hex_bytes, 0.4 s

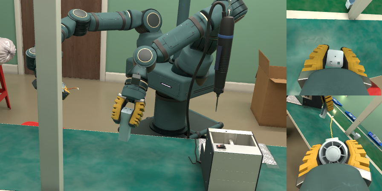R -255 479 1164, 55 29 -79, -54 -60 -59, 51. L -19 483 980, -24 78 -59, -96 -8 28, 27. Camera 615, 3 38 93, 100 -7 0

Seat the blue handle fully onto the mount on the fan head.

80080080080080080088687E93E76D6F755D5E8F0D
